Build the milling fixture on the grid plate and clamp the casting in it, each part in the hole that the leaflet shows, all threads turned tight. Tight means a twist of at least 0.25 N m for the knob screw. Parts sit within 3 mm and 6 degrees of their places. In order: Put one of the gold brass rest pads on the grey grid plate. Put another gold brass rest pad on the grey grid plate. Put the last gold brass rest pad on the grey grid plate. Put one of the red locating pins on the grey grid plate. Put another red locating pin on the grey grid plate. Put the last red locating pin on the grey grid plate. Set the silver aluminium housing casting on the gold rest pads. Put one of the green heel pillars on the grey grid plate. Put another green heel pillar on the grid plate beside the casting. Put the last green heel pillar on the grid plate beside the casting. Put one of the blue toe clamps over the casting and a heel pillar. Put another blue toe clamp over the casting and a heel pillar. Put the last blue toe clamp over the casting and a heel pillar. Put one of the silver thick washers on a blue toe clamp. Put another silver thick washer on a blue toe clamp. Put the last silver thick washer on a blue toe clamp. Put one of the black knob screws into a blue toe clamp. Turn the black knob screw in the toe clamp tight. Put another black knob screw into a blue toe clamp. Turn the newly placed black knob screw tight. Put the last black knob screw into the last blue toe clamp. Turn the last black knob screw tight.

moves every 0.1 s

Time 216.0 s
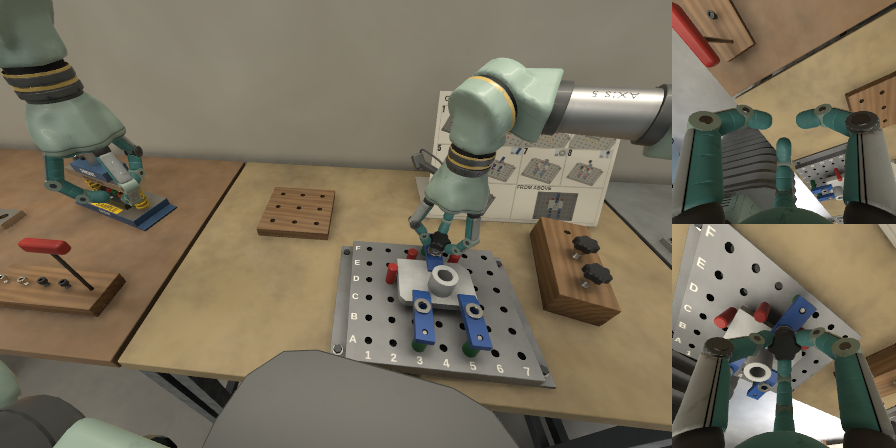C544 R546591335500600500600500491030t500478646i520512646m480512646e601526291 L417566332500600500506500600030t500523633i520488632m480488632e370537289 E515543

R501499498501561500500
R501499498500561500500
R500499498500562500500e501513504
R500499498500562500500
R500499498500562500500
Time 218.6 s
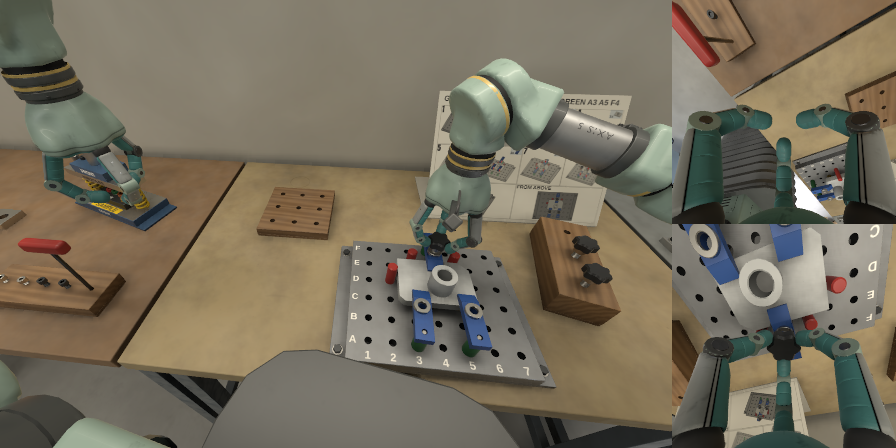C544 R546591335500600500440500580031t500477646i520512646m479511646e602546296 L417566332500600500506500600030t500523633i520488632m480488632e370537289 E515543

R500499499500468500500t500498500i502501500m499501500
R500500499500454500500t500497500i503501500m498502500
R501499499500445500500t500496500i504502500m498503500
R501499499500440500500t500494500i506503500m496504500
R501498499500438501500t500494500
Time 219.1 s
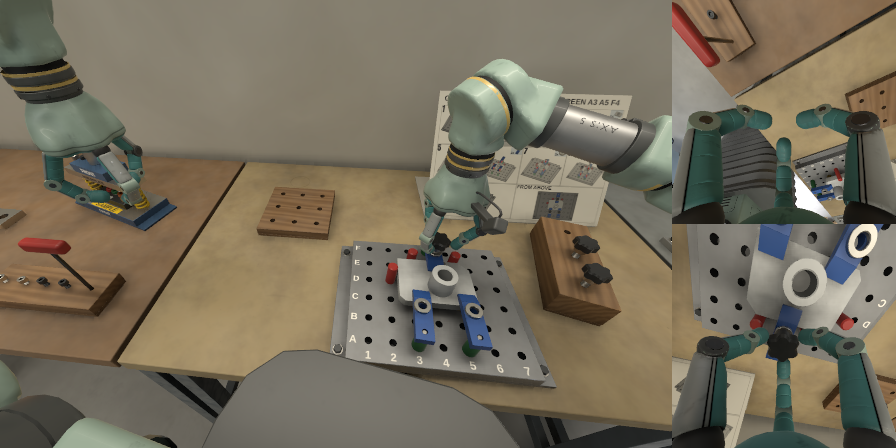C544 R546591335500600500402500521041t500471646i524515646m475514646e603542295 L417566332500600500506500600030t500523633i520488632m480488632e370537289 E515543

R501498499500438501500t500497500
R501499498500438500500i502501501
R501499498500438500500
R500499499500438500500
R501498499500438500500
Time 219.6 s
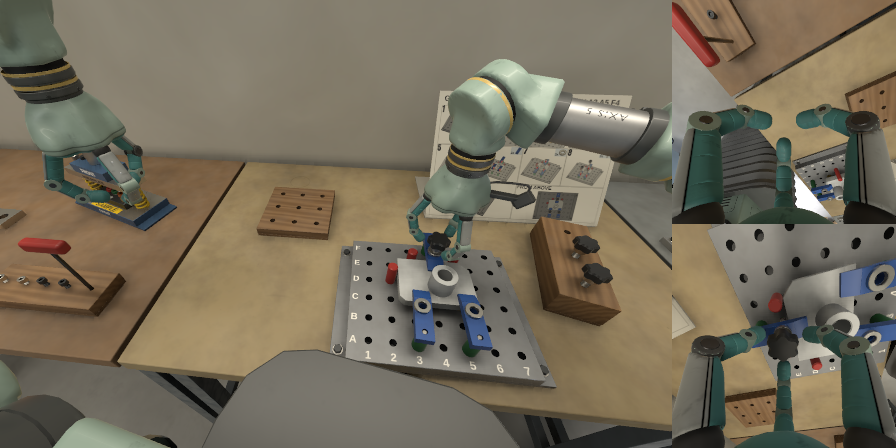C544 R546591335500600500430500429049t500467646i528517647m472516646e603536294 L417566332500600500506500600030t500523633i520488632m480488632e370537289 E515543

R501499499500438500500
R501499498500438500500
R501499499500439500500
R500498499500439500500
R500499499499438500500
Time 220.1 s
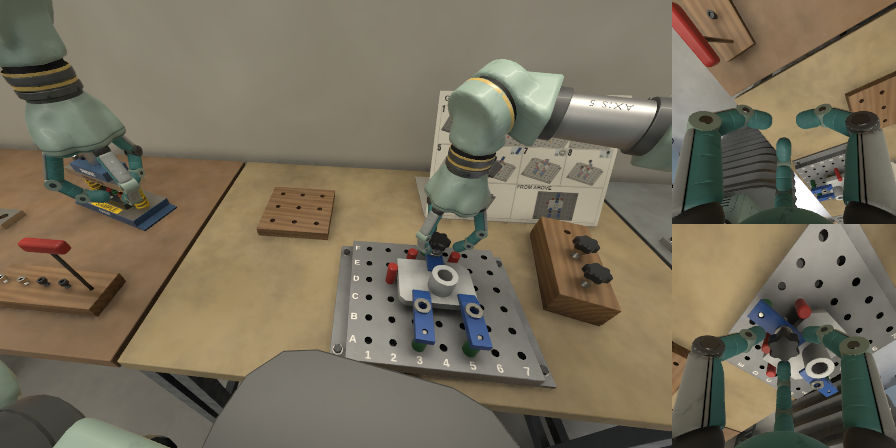C544 R546591335500600500521500402049t500468646i528517647m472516646e602531293 L417566332500600500506500600030t500523633i520488632m480488632e370537289 E515543

R501499499500438500500
R501499498500438500500
R501498498500438501500
R501498498499438500500
R501499499500438500500
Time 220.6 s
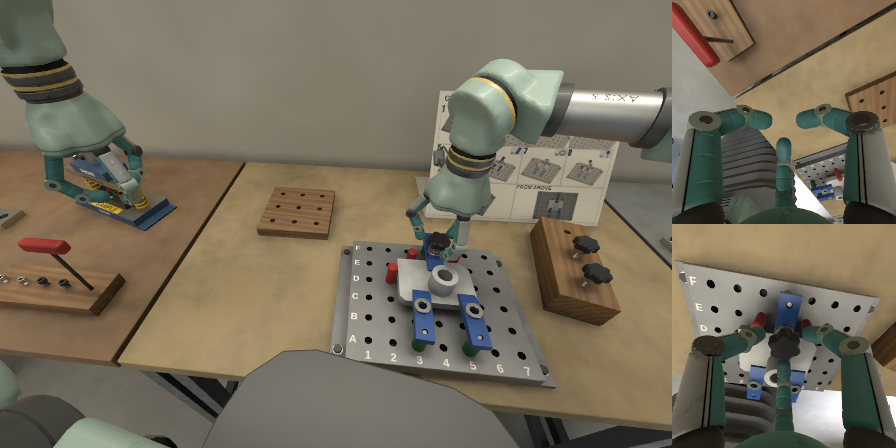C544 R546591335500600500594500465049t500468646i528517647m472516646e601527292 L417566332500600500506500600030t500523633i520488632m480488632e370537289 E515543

R501499499500439500500t500502500i499499500m501499500
R501499499500438501500t500503499i495496498m505497498
R501499498499438500500t500502500i499499500m501499500
R501499499500438500500t500504499i494496498m506497498
R500499499500440500500t500499501i501500501m498501501
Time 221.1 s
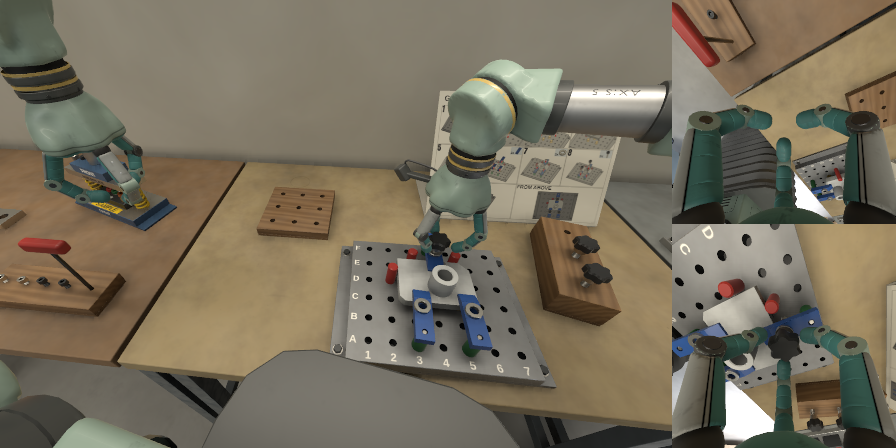C544 R546591335500600500581500559042t500470646i525514646m475514646e601524291 L417566332500600500506500600030t500523633i520488632m480488632e370537289 E515543

R500498499500445500500t500499501i501501501m499501501
R500499498500454500500t500502501i498499501m501499501
R500499498500471500500t500505500i496498500
R501499498499488500500t500505500i495497500m504498500
R501499499500499500500t500505500i495497500m504498500
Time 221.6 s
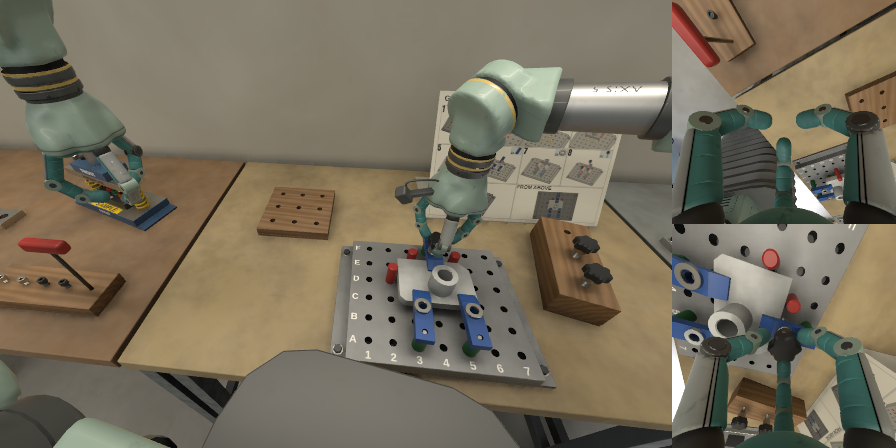C544 R546591335500600500531500595036t500474647i522513647m477513646e600522291 L417566332500600500506500600030t500523633i520488632m480488632e370537289 E515543

R501499499500505500500t500504500i500499500m504498500
R501499499500517500500t500501500i498499499m501500500
R501499499500532500500t500509496i487493494m511494495
R500499499500546500500t500514494i479490490m517489491e501508503
R500499499501555500500t500513494i481491491m515490492
